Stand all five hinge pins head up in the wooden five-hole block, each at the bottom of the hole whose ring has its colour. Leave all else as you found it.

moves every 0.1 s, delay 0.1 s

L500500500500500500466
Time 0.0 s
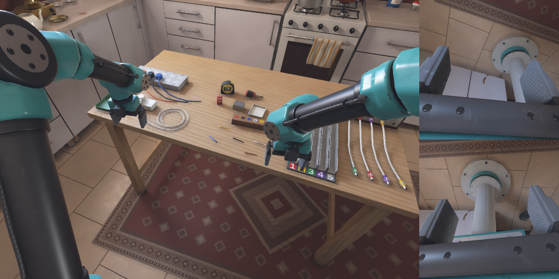C546 R557638358500600499598500481094 L426641411500600500598500480094

L503500500500502501500
L507500500500506502500
L516501501499514505500
L527502502498524509500
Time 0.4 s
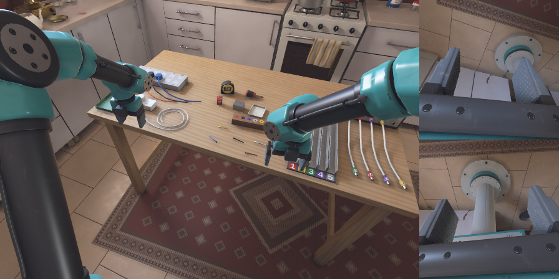C546 R557638358500600499598499481094 L431642411494600500594505465060

L536503503497530511500
L538504504497533512500
L538503505497534511500
L539503504497533511500
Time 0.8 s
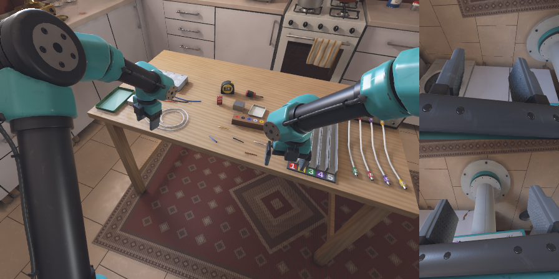C546 R557638358500600499598499481094 L448643413477597502563517424060

L540504504497533512500
L541505506497534512500
L540505506497532512500
L541505505498532512500
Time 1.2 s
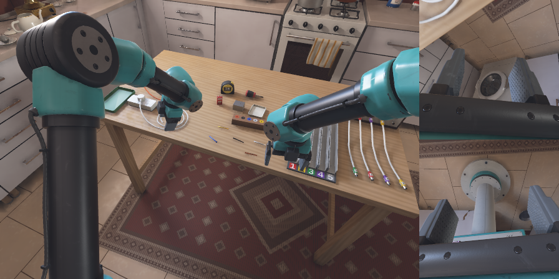C546 R558638358500600499598499481094 L464645415464593512521520404060

L542505506498533512500
L543506506497533513500
L544508505497532513500
L545510505497532513500
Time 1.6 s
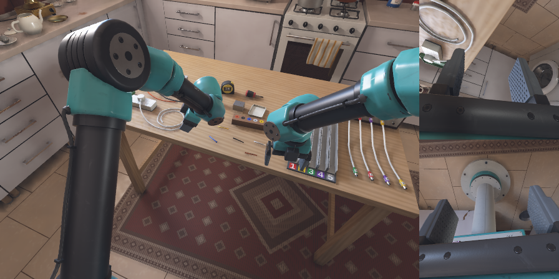C546 R557638358500600499598499481094 L483647417456585528469515406060

L543511505498531513500
L540513505498529512500
L532514503499523510500
L525515502500517507500
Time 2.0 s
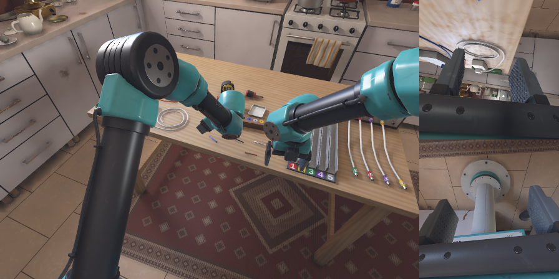C546 R558638358500600499598499481094 L502653419457578546429502430060

L514513501500510504500
L505509501
L501504501500501500500
hold
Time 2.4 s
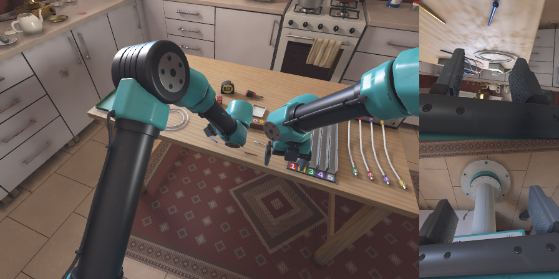C546 R558638358500600499598500481094 L504657419458577548425500434060

L500500500
hold
L500500500500500500460
L500502500500500500460
L501505500500500500461
L501512501500501500500
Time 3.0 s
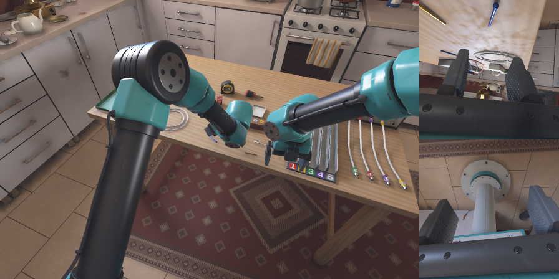C546 R558638358500600499598500481094 L504657419458577548425500434042

L502520501500502500500
L502524501
L502521501500501500500
L500517500
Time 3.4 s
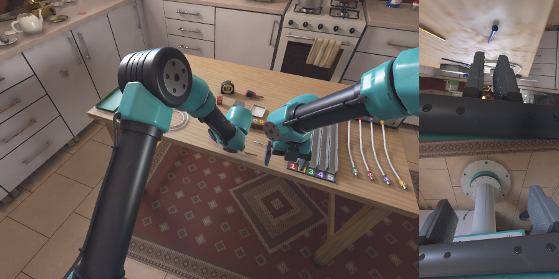C546 R558638358500600499598500481094 L505666419459577549424500436016

L500512500
L500508500
L500504500
hold
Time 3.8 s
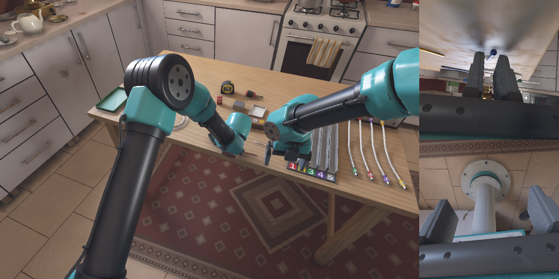C546 R558638358500600499598500481094 L505670419459577549423500436016

hold
L500500500500500500484
hold
hold
hold
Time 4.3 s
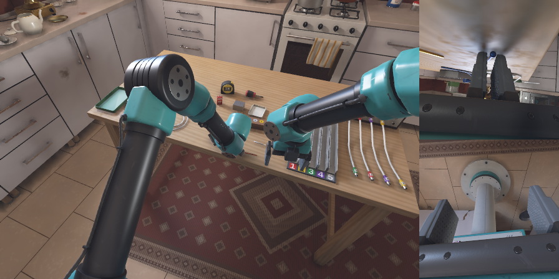C546 R558638358500600499598500481094 L505670419459577549423500436004

hold
L500497501501500499500
L501491501502498498500
L505487503506493492500
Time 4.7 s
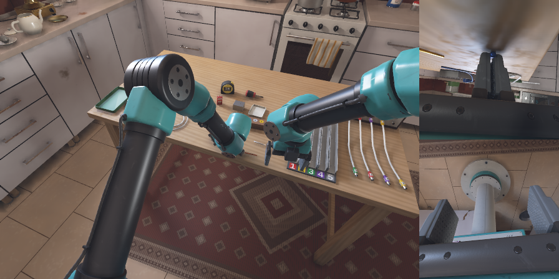C546 R558638358500600499598500481094 L505669420459577550424502435003

L510486506512487484500
L512487509515483478500
L514489510515481475500
L515491509514481474500
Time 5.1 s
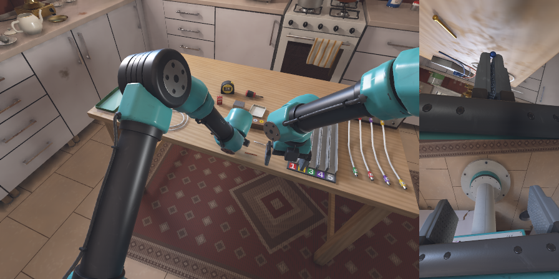C546 R558638358500600499598500481094 L509664422468577556443531424003

L515492509514481474500
L516493510512481473500
L516495510510481473500
L517495510509481472500
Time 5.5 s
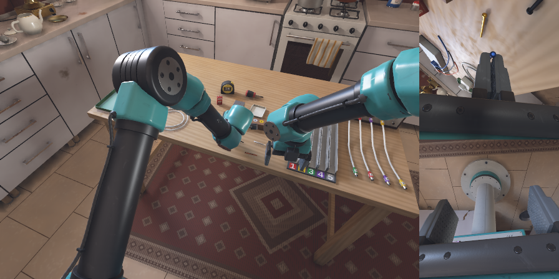C546 R558638358500600499598500481094 L516660427482575563485562423003

L518495510508481472500
L520495511507481471500
L521496511506482471500
L521497512504482470500
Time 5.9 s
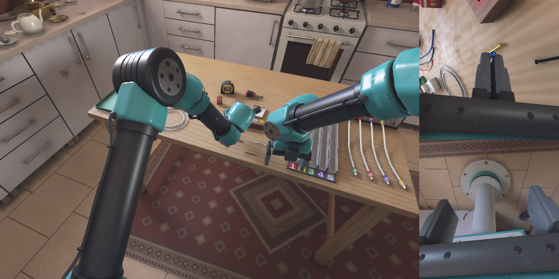C546 R558638358500600499598499481094 L525658431495573568535565433003

L521497512503482470500
L522496512501482470500
L523496512500482470500
L523496512499483471500
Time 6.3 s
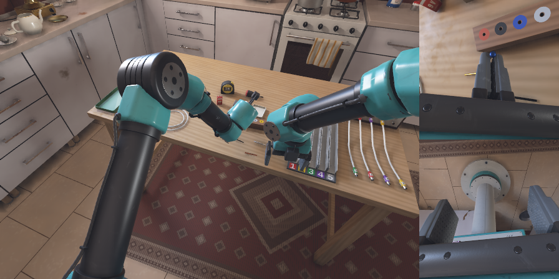C546 R558638358500600499598499481094 L535656436508570571577541451003

L521497511498485473500
L517497509498488478500
L513499508497491483500
L509501505498495490500
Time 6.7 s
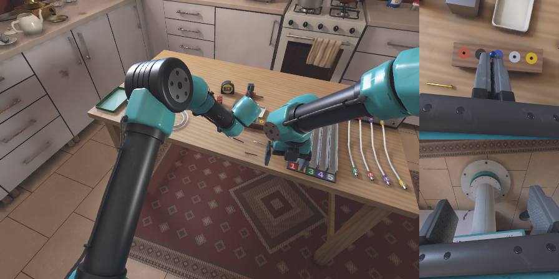C546 R557638358500600499598499481094 L543655441519567572595508468003

L504502502499497495500
L502501501
hold
L500500500
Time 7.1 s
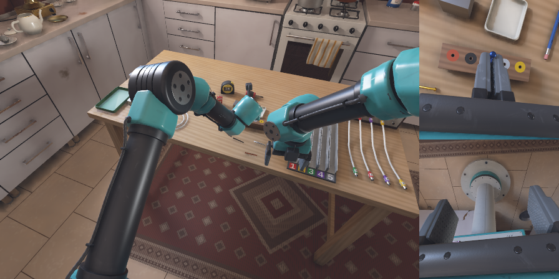C546 R558638358500600499598500481094 L545656442521567571596500472003

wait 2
L500501500
L501504500
L501505499
L501506499
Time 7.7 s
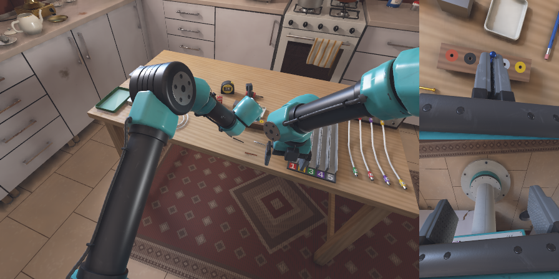C546 R558638358500600499598500481094 L545657442521567571596500472003

L501506500
L500506500
L500505500
L500505500
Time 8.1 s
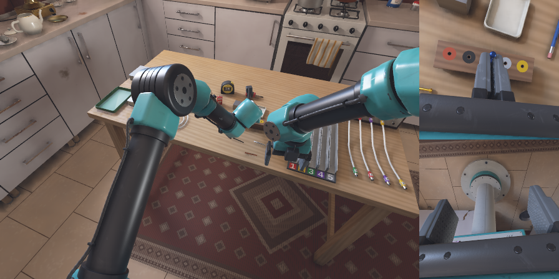C546 R558638358500600499598500481094 L545659442521567572596500472003

L500505500
L500504500
L500503500
L500502500
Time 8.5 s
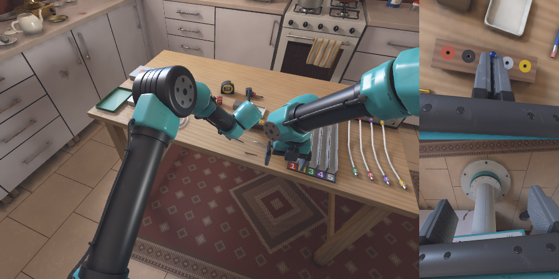C546 R558638358500600499598500481094 L545661442521567571596500472003

hold
hold
L500499500500500500531
R503497498
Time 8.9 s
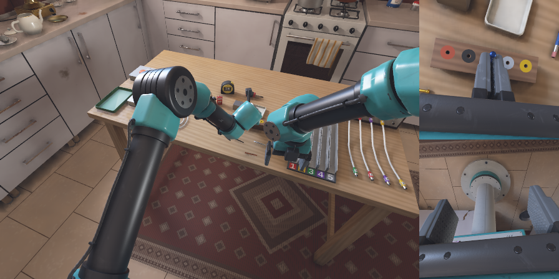C546 R558638358500600499598500481094 L545661442521567571596500472007

R508493494 L500499499
R517488488 L499496494
R524485483 L497491489499498499500
R527489480 L498490480495488496500
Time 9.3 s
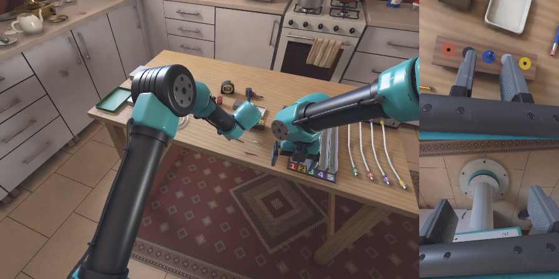C546 R564634353500600499598500481094 L545659439520567571596499473034

R526497481 L499494473489478494500
R517506488 L500498472486473493500
R509512494500500500500 L500501473484472493500
R503510498 L500503476482474492500
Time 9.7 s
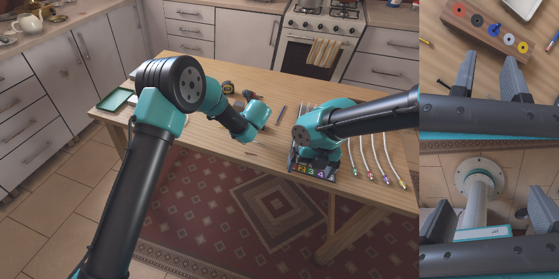C546 R572635347500600499598500481094 L544658427503579561599487511034

R501505499 L501502478482475492500
R500502500 L501502479482476491500
R500501500 L502502480481478490500
L501502481480479489500
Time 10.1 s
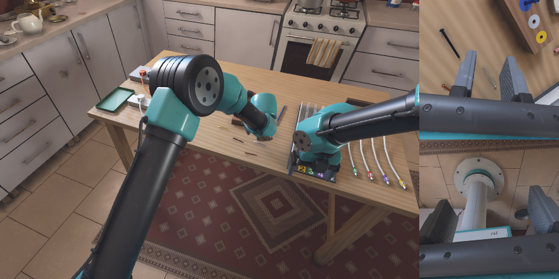C546 R572637347500600499598500481094 L544659419499593537586482548034

L501503480480480487500
L501503480479480485500
L500503481478480483500
L499503481478481480500
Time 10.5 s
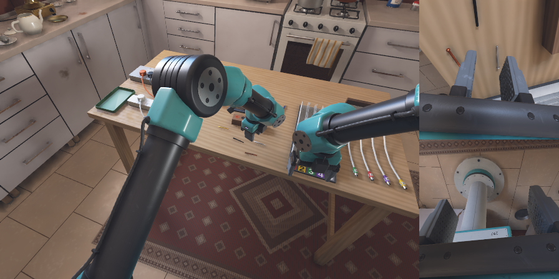C546 R572637347500600499598500481094 L545660410513599508563485576034

L498503481478481478500
L498503484479482478500
L498504486482484478500
L498505488486487480500
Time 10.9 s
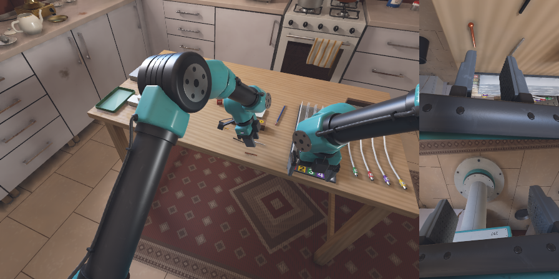C546 R572637347500600499598500481094 L544662402545588487537494593034

L498505491489491484500
L498504494493494489500
L499504497496496494500
L499503498498498497500
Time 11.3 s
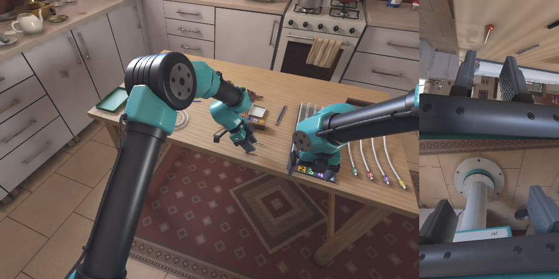C546 R572637347500600499598500481094 L543664399561577484526500597034

hold
hold
hold
L500503499500501500482
L500506499
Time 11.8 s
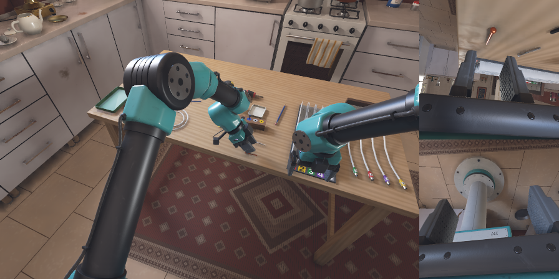C546 R572637347500600499598500481094 L543664399562577483527500596033

L499511498500502500500
L499513498500502500500
L500511499
L500508500500501500500
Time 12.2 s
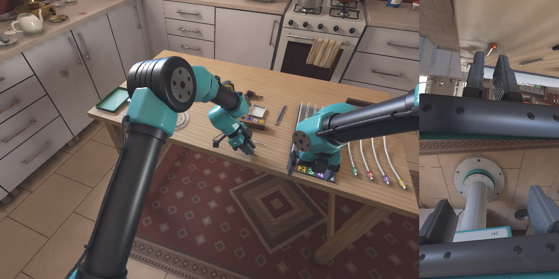C546 R572637347500600499598500481094 L543669398562577482528500596016

L500505500
hold
L500501500
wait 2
L500501500500500500484
hold
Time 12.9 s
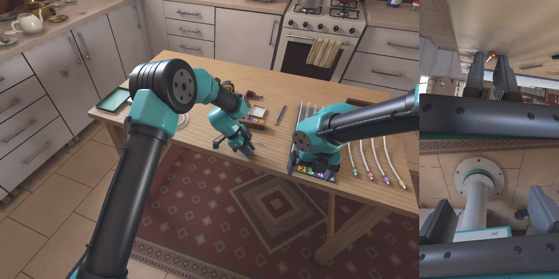C546 R572637347500600499598500481094 L543670398561577481529500596016

hold
hold
hold
hold
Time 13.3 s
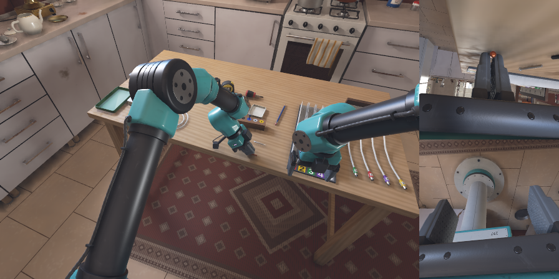C546 R572637347500600499598500481094 L543670398561577481529500596003

L500497500500500501500
L500490501501501502500
L500484506505505507500
L499481514511510517500
L498482521517514523500
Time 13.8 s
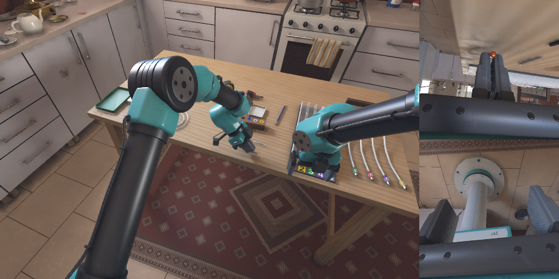C546 R572637347500600499598500481094 L542665401550585483537496593003

L497485524520516524500
L496490525522517523500
L496492525524518522500
L495493525524518520500
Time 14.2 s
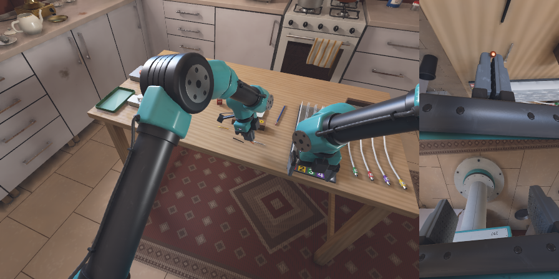C546 R572637347500600499598500481094 L541660412516599505562486577003

L495494524523518517500
L495495523522519514500
L495496523521519512500
L494497523519519511500
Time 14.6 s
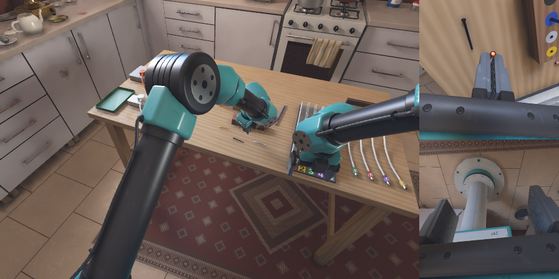C546 R572637347500600499598500481094 L538657422499593536584481551003

L494498522518520510500
L493498523518522509500
L493498524517523508500
L493499526516525508500
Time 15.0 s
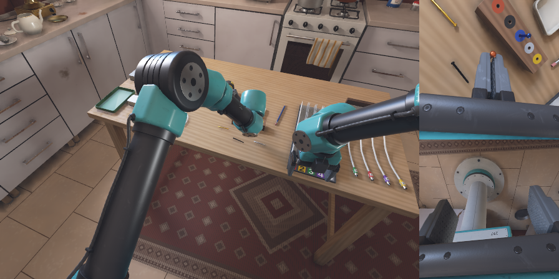C546 R572637347500600499598500481094 L536656431500582557596484522003

L492500526515527507500
L492501525513526507500
L493502521510522506500
L496503515507517504500
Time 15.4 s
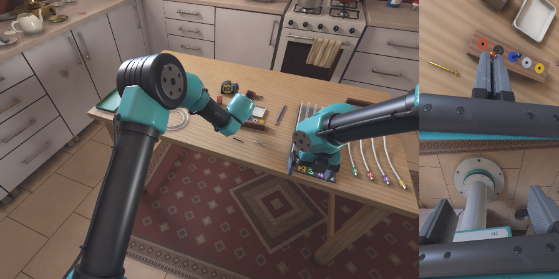C546 R572637347500600499598500481094 L533656443517569570598496479003

L496504510505511502500
L498503505502505501500
L499502502
hold
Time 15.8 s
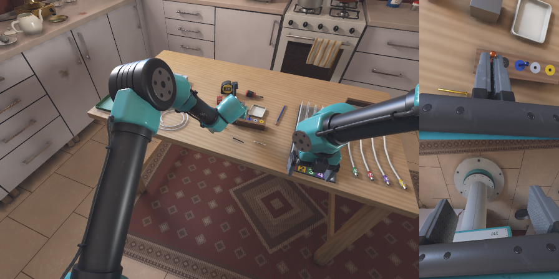C546 R572637347500600499598500481094 L532657446523567571595500469003

hold
hold
hold
L501502500
L501504500
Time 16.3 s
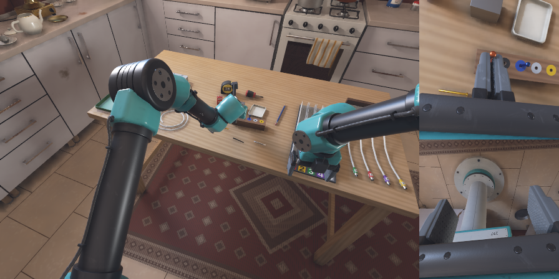C546 R572637347500600499598500481094 L532658446523567571595500469003

L500505500
L500505500
L500506500
L500505500
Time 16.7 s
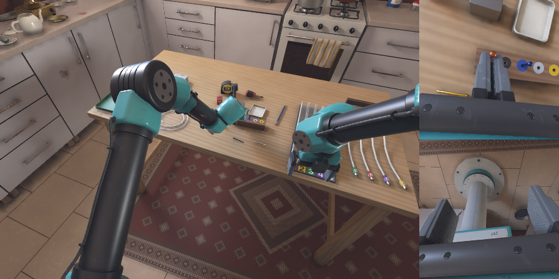C546 R572637347500600499598500481094 L532660446523567571595500470003

L500505500
L500504500
hold
hold
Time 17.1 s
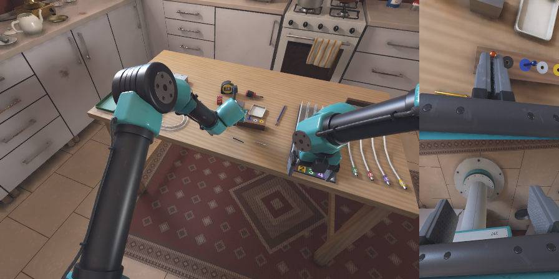C546 R572637347500600499598500481094 L532661446523567571595500470003

L500500500500500500531
hold
hold
hold
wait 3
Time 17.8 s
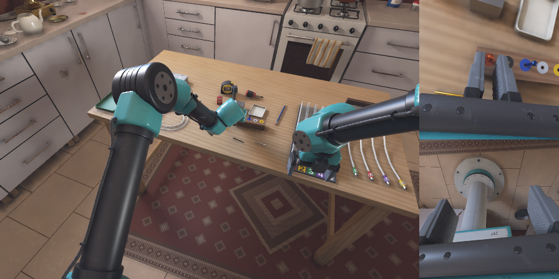C546 R572637347500600499598500481094 L532661446523567571595500470028

hold
hold
L499496496
L498492491
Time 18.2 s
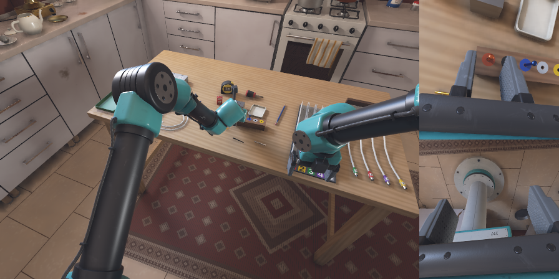C546 R572637347500600499598500481094 L532661445523567571595500470034

L497491485498494501500
L498494479494485502500
L499496479491480502500
L499501483488480502500
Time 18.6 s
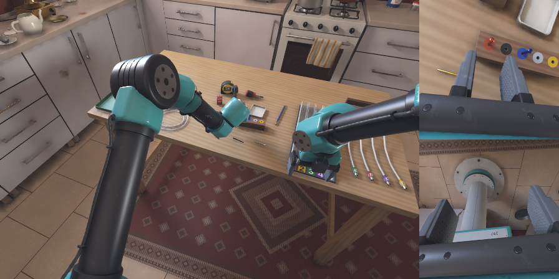C546 R572637347500600499598500481094 L531658438509572569599499487034

L499503485487480501500
L501503485486480500500
L501503487485481499500
L502503487483481498500
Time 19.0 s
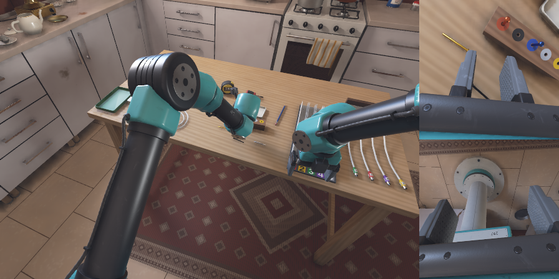C546 R572637347500600499598500481094 L531659431491587549598499519034

L502503488482482496500
L502502488481481494500
L502503488480481493500
L503503488478480490500
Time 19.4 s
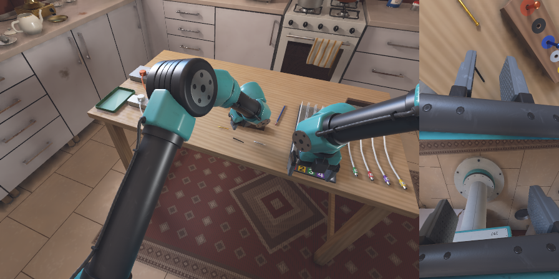C546 R572637347500600499598500481094 L531660426489597524590499543034

L503503489476479486500
L502503490476480483500
L502503491477481481500
L501503492478481480500
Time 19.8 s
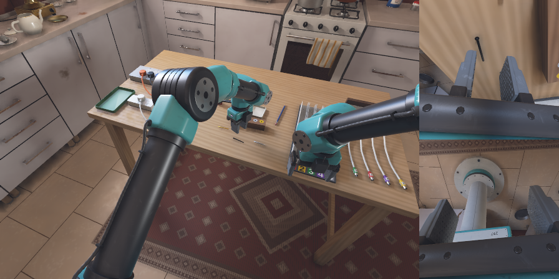C546 R572637347500600499598500481094 L532661421512599489573499568034

L500503494480482479500
L499504495482484479500
L499504495485487480500
L499504497489490484500
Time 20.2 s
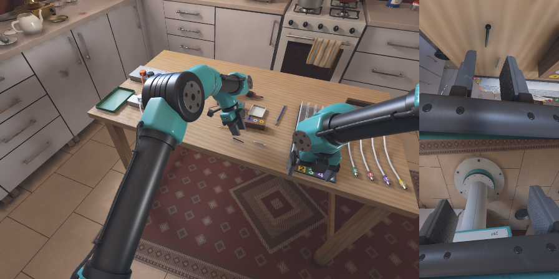C546 R572637347500600499598500481094 L532663419544585471555500583034

L499504498493493489500
L499503499496496493500
L499502500
hold
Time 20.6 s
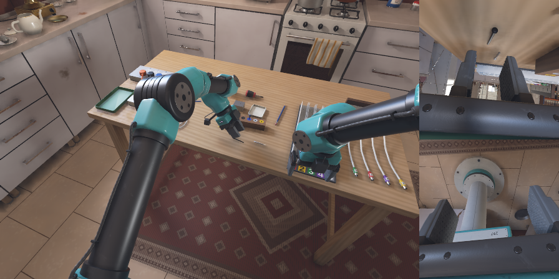C546 R572637347500600499598500481094 L532664418556577468550500587034

hold
hold
L500503500500500500482
L500506499500501500500
L500510498500502500500
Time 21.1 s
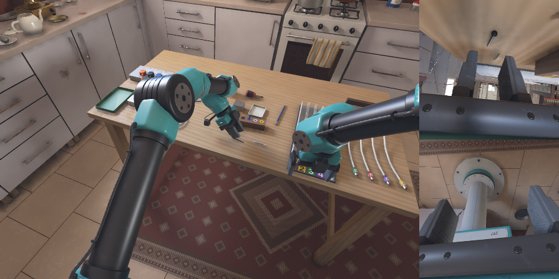C546 R572637347500600499598500481094 L532665418555577468550500586022

L500512498500502500500
L500512499
L500508500
L500504500
